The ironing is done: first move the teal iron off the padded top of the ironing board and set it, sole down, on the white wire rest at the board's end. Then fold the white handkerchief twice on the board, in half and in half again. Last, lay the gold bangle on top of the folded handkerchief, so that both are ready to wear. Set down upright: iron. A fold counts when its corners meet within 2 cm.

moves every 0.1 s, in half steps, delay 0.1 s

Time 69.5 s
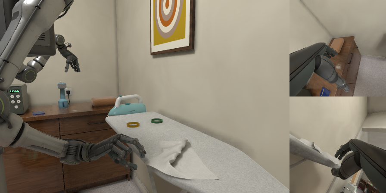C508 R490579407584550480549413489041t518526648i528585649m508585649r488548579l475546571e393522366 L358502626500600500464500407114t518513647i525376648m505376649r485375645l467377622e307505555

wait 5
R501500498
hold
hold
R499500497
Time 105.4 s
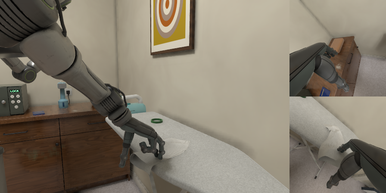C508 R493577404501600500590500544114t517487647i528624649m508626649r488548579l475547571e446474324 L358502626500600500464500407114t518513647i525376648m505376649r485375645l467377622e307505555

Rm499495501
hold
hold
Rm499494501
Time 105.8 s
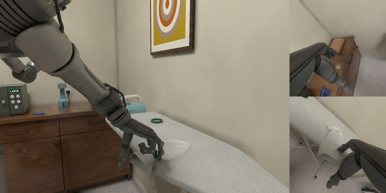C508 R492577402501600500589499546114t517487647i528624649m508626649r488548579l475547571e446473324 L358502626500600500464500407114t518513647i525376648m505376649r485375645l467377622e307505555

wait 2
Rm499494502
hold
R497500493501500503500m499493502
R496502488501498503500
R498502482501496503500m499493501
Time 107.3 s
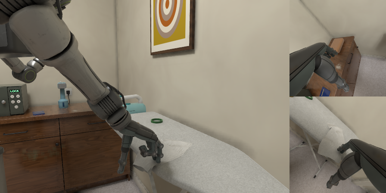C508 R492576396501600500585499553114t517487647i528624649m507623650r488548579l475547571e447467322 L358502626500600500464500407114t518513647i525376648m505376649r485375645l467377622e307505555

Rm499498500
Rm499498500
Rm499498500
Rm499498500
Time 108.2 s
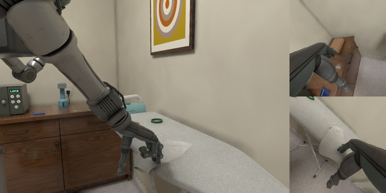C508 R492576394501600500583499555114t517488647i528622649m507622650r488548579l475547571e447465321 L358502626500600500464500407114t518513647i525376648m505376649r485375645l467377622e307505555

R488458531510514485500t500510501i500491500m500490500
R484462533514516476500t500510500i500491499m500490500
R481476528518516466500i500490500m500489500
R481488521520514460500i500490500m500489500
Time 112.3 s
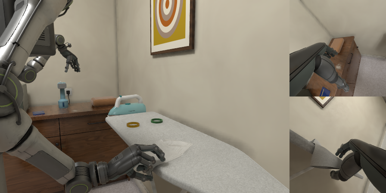C508 R504584402582551525549414514061t518516648i528595649m507595649r488548579l475546571e413513348 L358502626500600500464500407114t518513647i525376648m505376649r485375645l467377622e307505555

R491492496t500505500m500495500
R489492495t500505500i500495500m500495500
R489492495t500504500i500495500m500495500
R489492495t500504500i500495500m500495500
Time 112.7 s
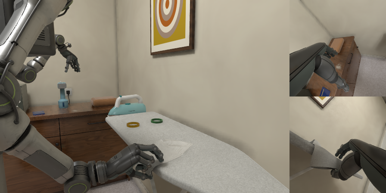C508 R503583402582551525549414514051t518521648i528590649m507590649r488548579l475546571e412512347 L358502626500600500464500407114t518513647i525376648m505376649r485375645l467377622e307505555

R489492495t500504500i500495500m500495500
R489492495t500504500i500495500m500495500
R489492495t500504500i500495500m500495500
R489492495t500504500i500495500m500495500
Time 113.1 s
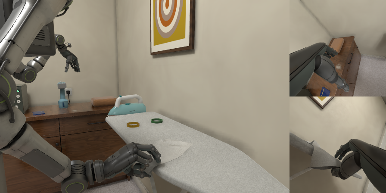C508 R502582401582551525549414514039t518526648i528583649m507583649r488548579l475546571e411511347 L358502626500600500464500407114t518513647i525376648m505376649r485375645l467377622e307505555

R491492496t500504500i500495500m500495500
R491492496t500505500i500495500m500495500
R491492496t500505500i500495500m500495500
R492492494t500505500i500495500m500495500
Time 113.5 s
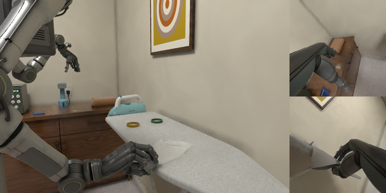C508 R500581401582551525549414514028t518531648i528577649m507577649r488548579l475546571e409510346 L358502626500600500464500407114t518513647i525376648m505376649r485375645l467377622e307505555

R493492495t500505500i500495500m500495500
R493492495t500505500i500495500m500495500
R494492498t500505500i500495500m500495500
R494492498t500505500i500495500m500495500
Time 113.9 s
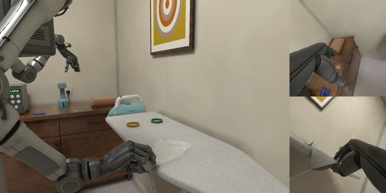C508 R499579400582551525549414514016t518537648i528571649m507571649r488548579l475546571e408509345 L358502626500600500464500407114t518513647i525376648m505376649r485375645l467377622e307505555

R494492498t500505500i500494500m500495500
R495492497t500505500i500494500m500495500
R495492497t499505500i500494500m500495500
R497492498t499505500i500494500m500494500
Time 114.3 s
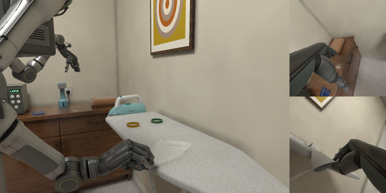C508 R498578400582551525549414514004t518543648i528564650m507564649r488548579l475546571e407508344 L358502626500600500464500407114t518513647i525376648m505376649r485375645l467377622e307505556

R497494498t500506499i500494498m500494499
Rt500508499m500494499
Rt500510497i498494498m500495497r500500499
Rt501516495i498493498m499493496r500500497l500500497
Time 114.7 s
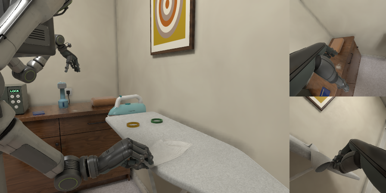C508 R498577400582551525549414514001t518542650i529560649m508561651r488548579l475546571e407508344 L358502626500600500464500407114t518513647i525376648m505376649r485375645l467377622e307505555

Rt501522493i497491497m499491495r500500496
Rl501500497
Rr500500497l501501497
Rr500500497l501501497
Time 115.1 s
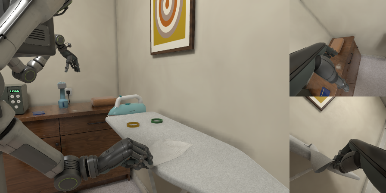C508 R498577400582551525549414514000t518543649i529560650m508560650r488548575l475547568e407508344 L358502626500600500464500407114t518513647i525376648m505376649r485375645l467377622e307505555

Rr500500497l500500497
Rr500501497l500500497
Rr500501497
R501494498498500503500r500501497l500501497
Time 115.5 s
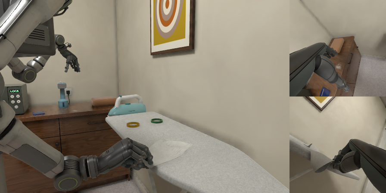C508 R498577400582551525549414514000t518543649i529560650m508560650r489548572l475547564e407508344 L358502626500600500464500407114t518513647i525376648m505376649r485375645l467377622e307505555

R503484495493500507500r499501497
R510460492486500513500
R516430487483500517500r499501498l500501499
R522402486481500521500r500502499
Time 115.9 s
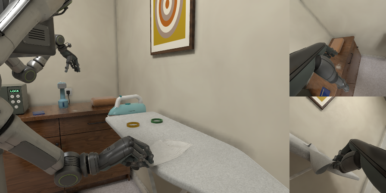C508 R499575400581554523552416517000t518543649i529560650m508561650r488549568l475548561e406505341 L358502626500600500464500407114t518513647i525376648m505376649r485375645l467377622e307505555

R525388488480498522500r500502499l500501499
R527384497478498521500r500502499
R528388505477498523500l500501500
R530398516477500523500
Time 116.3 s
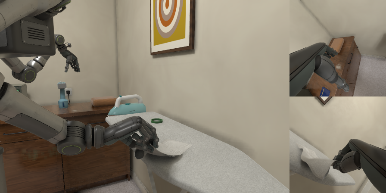C508 R503559397573566516562426526000t518543649i529560650m508561650r488551567l474549560e411488328 L358502626500600500464500407114t518513647i525376648m505376649r485375645l467377622e307505555

R530418530475500526500
R531436543473500528500
R535456556471500528500
R540474569470500530500
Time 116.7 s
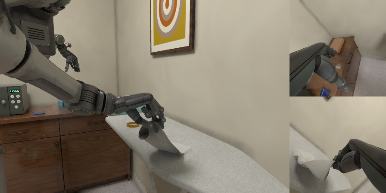C508 R508545401562578506572440536000t518543649i529560650m508561650r488551567l474550560e430472321 L358502626500600500464500407114t518513647i525376648m505376649r485375645l467377622e307505556

R547492579468500532500
R556506585468500532500
R553512578471500528500
R544516562478500521500
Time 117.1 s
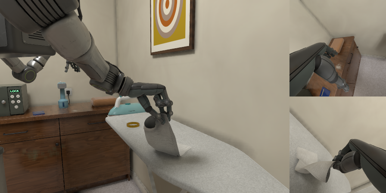C508 R515543413548587492580460544000t517543649i529559649m508561650r488551567l474550560e459470327 L358502626500600500464500407114t518513647i525376648m505376649r485375645l467377622e307505555

R528512541485500514500
hold
hold
hold
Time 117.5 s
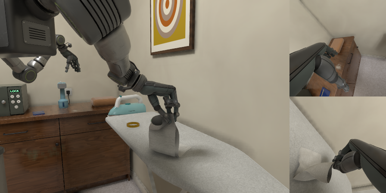C508 R521546421539591483584473548000t516543649i529559649m508560650r488551567l474550560e474472336 L359502626500600500464500407114t518513647i525376648m505376649r485375645l467377622e307505555

hold
hold
R508508513498500503500
R516518523493500507500
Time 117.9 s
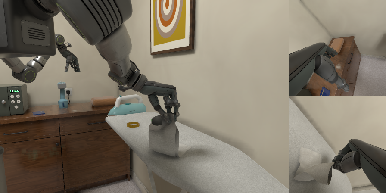C508 R521546421539591483584473548000t516543649i529558649m508560650r488551567l474550560e475472336 L358502625500600500464500407114t518513647i525376648m505376649r485375645l467377622e307505555

R522534535490500510500
R526546540488500514500
R526556540487500515500
R524562539484500516500
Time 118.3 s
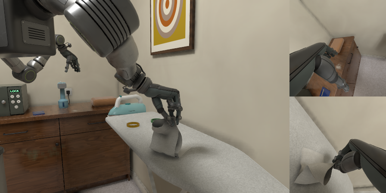C508 R525551425534591478585480549000t515544649i529558649m508560650r488551567l474550560e478479342 L358502626500600500464500407114t518513647i525376648m505376649r485375645l467377622e307505555

R522564535483500517500
R524564531482498519500
R529560528479498524500
R535554524473500528500
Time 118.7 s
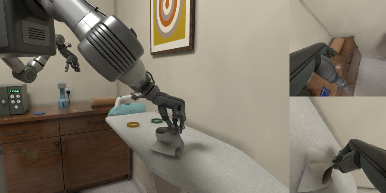C508 R529562431525592469586493550000t515544649i528558649m508560650r488551567l474550560e480491351 L358502626500600500464500407114t518513647i525376648m505376649r485375645l467377622e307505555

R535542519470500533500
R530530516470500533500
R522516510472500529500
R513506506477500523500
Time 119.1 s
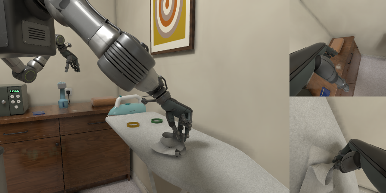C508 R534570434510589455585516550000t515544649i529558649m508560650r488551567l474550560e487497363 L358502626500600500464500407114t518513647i525376648m505376649r485375645l467377622e307505555

R503500502485500514500
hold
R498498499498500503500
hold
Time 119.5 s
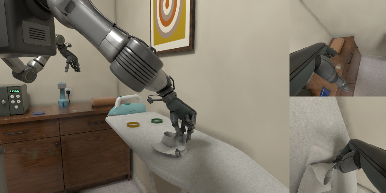C508 R535571435501584446583530547000t515544649i528557649m508560650r488551567l474550560e492498370 L358502626500600500464500407114t518513647i525376648m505376649r485375645l467377622e307505555

R498498499
hold
R498498499499500502500
R497498501495502504500
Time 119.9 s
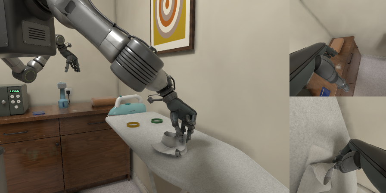C508 R535571434500584445583531547000t515544649i528557649m508560650r488551567l474550560e492498370 L358502626500600500464500407114t518513647i525376648m505376649r485375645l467377622e307505555

R500498500489504509500
R501500503483506515500
R502500504476508520500
R502500504473510525500
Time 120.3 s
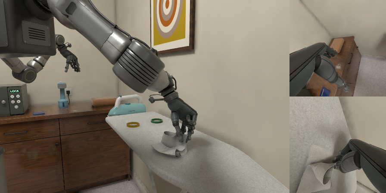C508 R535571434495581441582537544000t515544649i528557649m508560650r488551567l474550560e493499373 L358502625500600500464500407114t518513647i525376648m505376649r485375645l467377622e307505555

R502500504470510526500
R502500504469512527500
R502500504469512527500
R501500503469512527500
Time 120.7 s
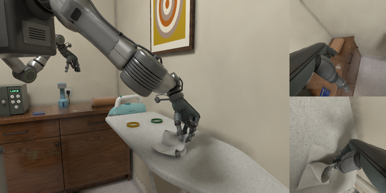C508 R536571435481569430578555532000t515544649i528557649m508560650r488551567l474550560e496504385 L358502626500600500464500407114t518513647i525376648m505376649r485375645l467377622e307505555

R501502503472510527500
R501500503473508525500
R501500503476506520500
R499500502483506515500
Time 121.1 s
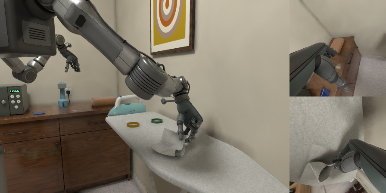C508 R536571435466552421569570516000t515544649i528557649m508560650r488551567l474550560e498508398 L358502626500600500464500407114t518513647i525376648m505376649r485375645l467377622e307506555

R497498501489504509500
hold
hold
hold
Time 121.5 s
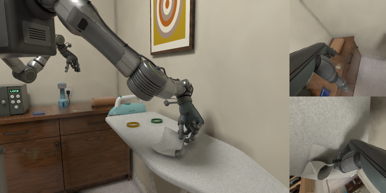C508 R535571435460542419564576508000t515544649i528557649m508560650r488551567l474550560e499510405 L358502626500600500464500407114t518513647i525376648m505376649r485375645l467377622e307506555

R498498499
hold
Rt504519494
R500496500501500498500t503512496i499499499m500497497r500499502l501499502
R501494503502500497500t503500498i500511501m500509498r500497504l501498506
R502492504t503491499i501518501m500516500r500498507l502496507
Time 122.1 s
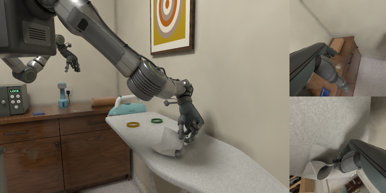C508 R536571435461542419564576509000t515544649i528558649m508561650r488551568l474549562e498510405 L358502626500600500464500407114t518513647i525376648m505376649r485375645l467377622e307506555

R502494504502500497500t502488499i500519499m499517500r500499505l501498507
R503494507502500497500t500489500m500510500r500499503l500499505
R503494507503500495500t500496500i499505500m500503500r500500502l500500502
R503492507505500496500r500500502l500500502
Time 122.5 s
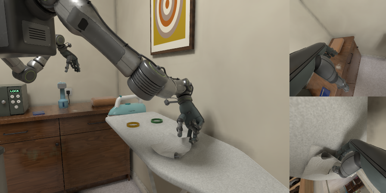C508 R536570436461544419566575509026t518534647i528578649m507578649r488548574l474546570e499509405 L358502626500600500464500407114t518513647i525376648m505376649r485375645l467377622e307506555

R503492507505500496500r500500502
R508488513507498493500r500500502
R513484524510496490500r500500502
R519474535515496486500r500500502
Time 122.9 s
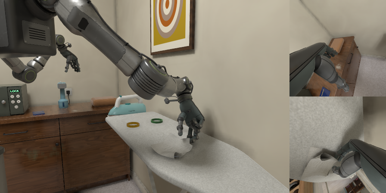C508 R538569438463548420568572512026t518534648i528578649m508578649r488548577l474546571e500508404 L358502626500600500464500407114t518513647i525376648m505376649r485375645l467377622e307506555

R524466543518494481500
R520458541524492475500
R515452535529488472500
R506448526532486471500
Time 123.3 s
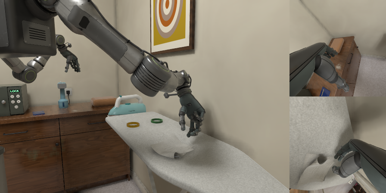C508 R542565445472560425575562522026t518534648i528578649m508578649r488548578l474546571e502506403 L358502626500600500464500407114t518513647i525376648m505376649r485375645l467377622e307506555

R502442521535486471500
R499442519534486472500
R499446516533488474500
R495456514526490479500
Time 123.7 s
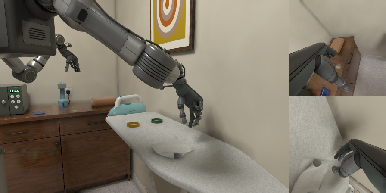C508 R544557450490577437581543539026t518534648i528578649m508578649r488548578l474546571e504498392 L358502625500600500464500407114t518513647i525376648m505376649r485375645l467377622e307506555

R496466509520492485500
R497478505511494491500
hold
hold
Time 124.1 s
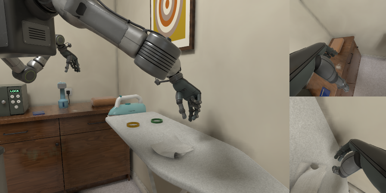C508 R544552452500584445582531547026t518534648i528578649m508578649r488548578l474546571e506492385 L358502626500600500464500407114t518513647i525376648m505376649r485375645l467377622e307505555

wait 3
R497496498
R494496498
hold
hold
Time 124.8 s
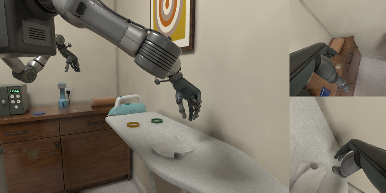C508 R544552452500584445582531547026t518534648i528578649m508578649r488548578l474546571e506491384 L358502626500600500464500407114t518513647i525376648m505376649r485375645l467377622e307505555

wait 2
R497498498502498501500t500496500i500504500m500504500
R493498495503492502500t500493500i500507500m500507500
R489500495507484505500t500491500i500509500m500509500
R484502491508476506500
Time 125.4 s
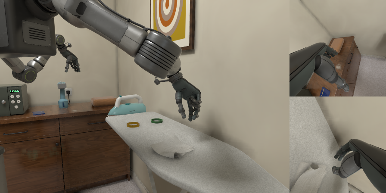C508 R544552452500584446582531549033t518530648i528581649m508581649r488548578l474546571e506491383 L358502626500600500464500407114t518513647i525376648m505376649r485375645l467377622e307505555

R481504489512470508500
R477506487514464512500
R476508489515458513500
R475508487517456514500
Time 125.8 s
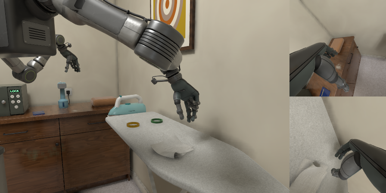C508 R541553451505587451571532563045t518524648i528588649m508587649r488548578l474546571e506484376 L358502626500600500464500407114t518513647i525376648m505376649r485375645l467377622e307505555

R475508487518456513500
R475508487518456513500
R475508487517456514500
R476508486517456514500
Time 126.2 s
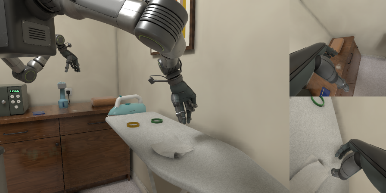C508 R538555449510591460551530581045t518524648i528588649m508587649r488548578l474546571e507473368 L358502626500600500464500407114t518513647i525376648m505376649r485375645l467377622e307505555

R477508487517456514500
R477508487517458514500
R477508487517456514500
R476508486517456514500
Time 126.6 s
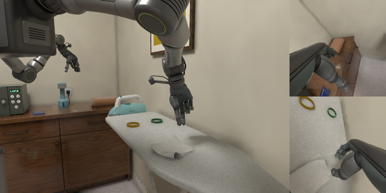C508 R534557448511595471526525593045t518524648i528588649m508587649r488548578l474546571e507464363 L358502626500600500464500407114t518513647i525376648m505376649r485375645l467377622e307505555

R479508485518458513500
R480508486518458513500
R480508486515460513500
R481508489515458513500
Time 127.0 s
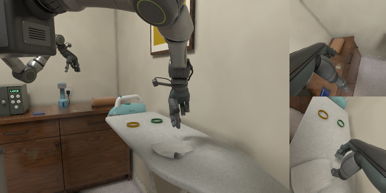C508 R531559446509598483500517599045t518524648i528588649m508587649r488548578l474546571e506460360 L358502626500600500464500407114t518513647i525376648m505376649r485375645l467377622e307505555

R479508488515458513500
R479508488515458513500
R482506490516462511500
R485504494513470509500
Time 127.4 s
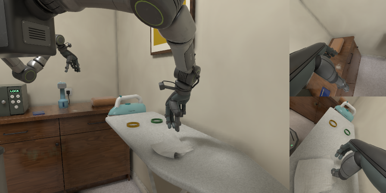C508 R528561445504600493476508597045t518524648i528588649m508587649r488548578l474546571e505461359 L358502626500600500464500407114t518513647i525376648m505376649r485375645l467377622e307505555

R486504495510478507500
R491502496507484505500
R493500495
hold
